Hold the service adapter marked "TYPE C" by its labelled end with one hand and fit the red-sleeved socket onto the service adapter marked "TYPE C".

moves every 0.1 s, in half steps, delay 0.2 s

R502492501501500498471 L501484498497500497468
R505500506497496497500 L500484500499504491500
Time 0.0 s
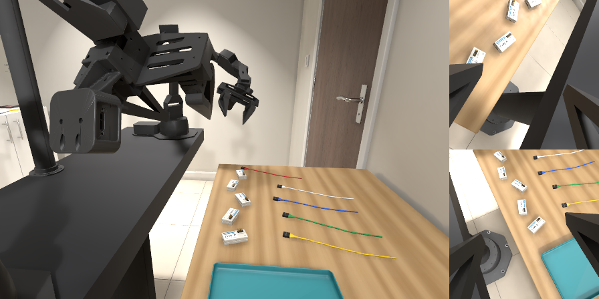C518 R492516334533572561593487464066 L514537446486568428413457476066

R509512513491490495500 L499484504504508480500
R516532522479478487500 L498496506510518461500
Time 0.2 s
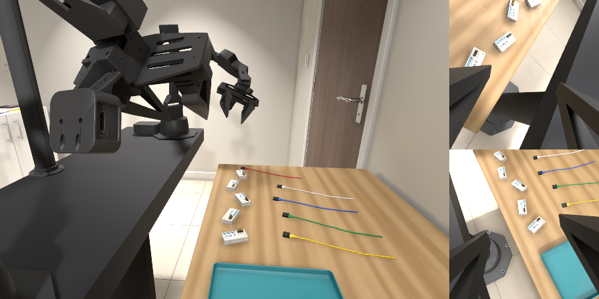C518 R492516334533572561593487464042 L514537446486568428413457476039

R524552530467464479500 L500510508516530440500
R529562534458450472500 L501516511519542424500
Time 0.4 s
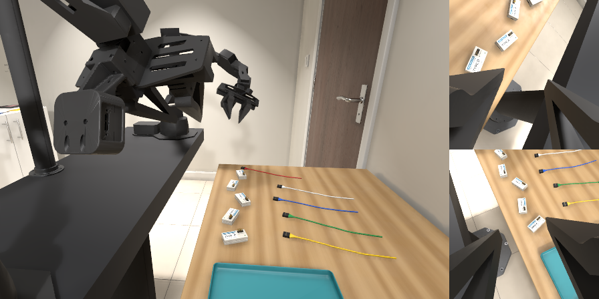C518 R492518334532574559593486467037 L514538446487570430411461477034

R533562535453442469500 L502518513522550417500
R533558535451436468500 L503516511523554413500
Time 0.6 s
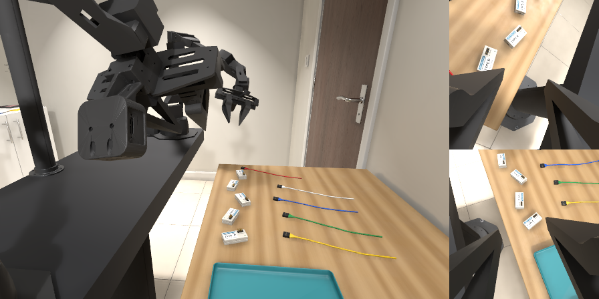C518 R494522336530577555595478478037 L514541447492575435405475483034

R534550533451432468500 L503512511525558413500
R532546533453430471500 L504508508527562414500
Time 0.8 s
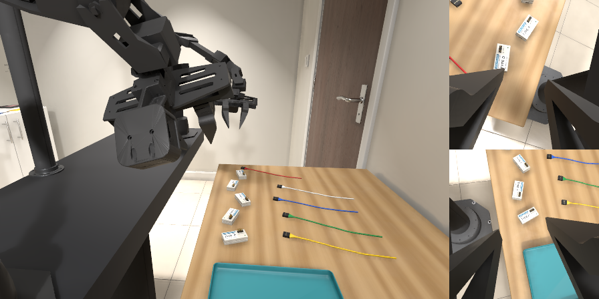C518 R495527338528581551596472492037 L514544448498579439401491493034

R530544530454428473500 L504506508528564417500
R528542530457428476500 L505510506531566422500
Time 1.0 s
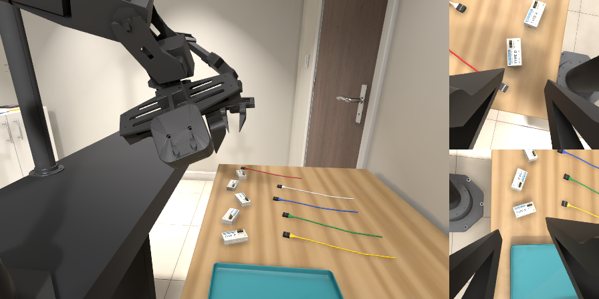C518 R498533341525587543591464519037 L514549449509584447402518513034

R527542529458426481500 L505518506534568425500
R527542529459424483500 L505524506536570430500
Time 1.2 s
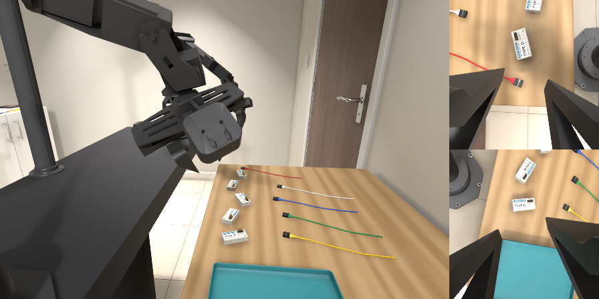C518 R499537343523590537583462541037 L514551450517586452412535532034

R527542527460422486500 L505526506540572433500
R527542527461422490500 L505526506543574436500
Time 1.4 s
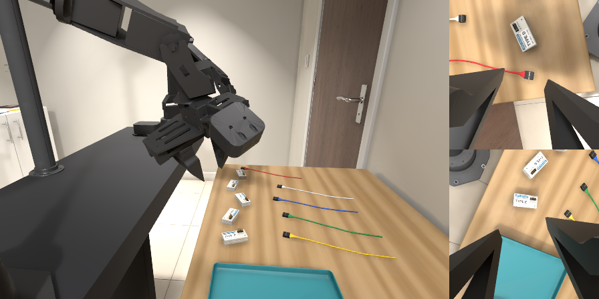C518 R501541345520593530571465561037 L515554451526587457427547551034

R527544527463422493500 L505530504547574437500
R527546529464420495500 L506532502550576440500
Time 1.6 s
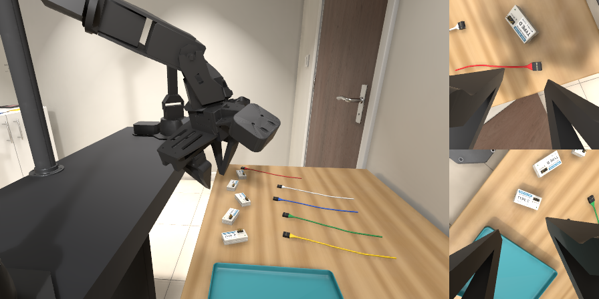C518 R502544346518595525559469574037 L515556451531586460442551564034

R527550529466420496500 L506532502553576443500
R525554529467420498500 L508534500555576446500
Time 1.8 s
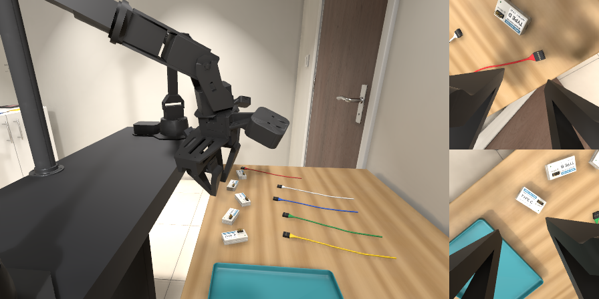C518 R504548347515597519542477588037 L515558452538585464465550579034

R525562527470420501500 L509536499556574448500
R519568520474430502500 L512534495552568455500
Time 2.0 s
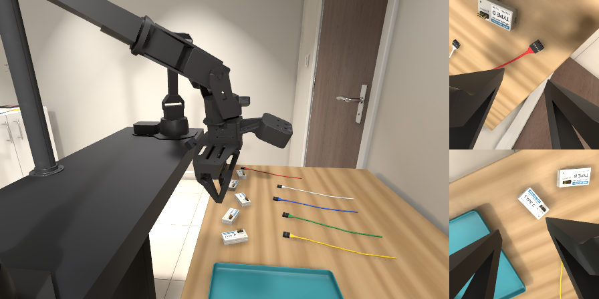C518 R506554350511599510516488598037 L516561453546583468495538592034

R512572514480444502500 L514532490545562462500
R510564509489464501500 L516530488534546471500
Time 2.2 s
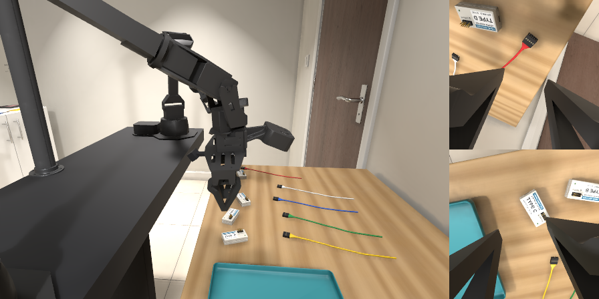C518 R507559351509600504494496600037 L517564453551581471517523596034

R508548507 L516532490
R507532504 L513526491
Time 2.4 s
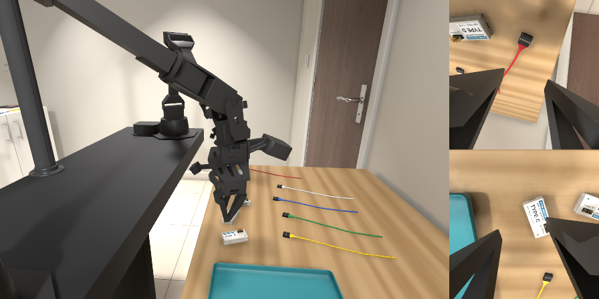C518 R507564352507600500482501598037 L518566452554579472530513594034

hold
hold
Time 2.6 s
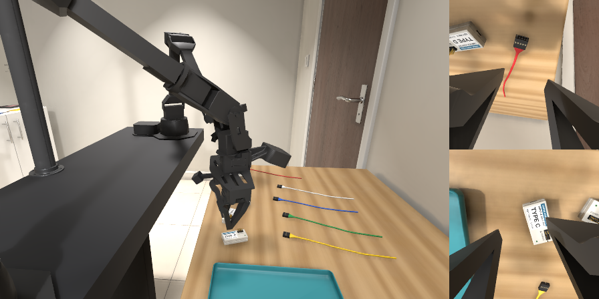C518 R508569352507600499475503597037 L519570452557578473541502591034

hold
R499500502 L505496491
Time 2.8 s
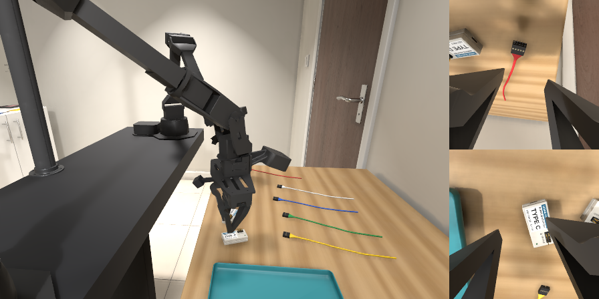C518 R508571352507600499474503597037 L519571452557578473542501591034

R498508512500498494500 L507504485
R497518522501496490500 L508514475494502498500
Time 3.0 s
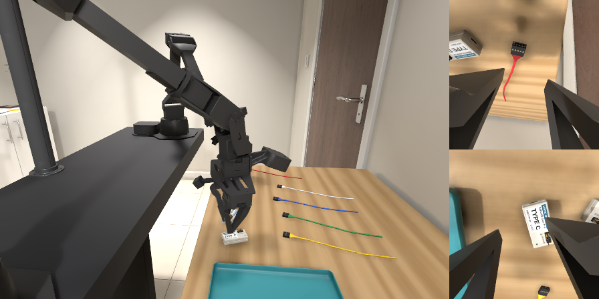C518 R508571352507600499474503597037 L519572452557578473542501591034

R496532526502496488500 L513524473
R495540522 L515532473494502498500
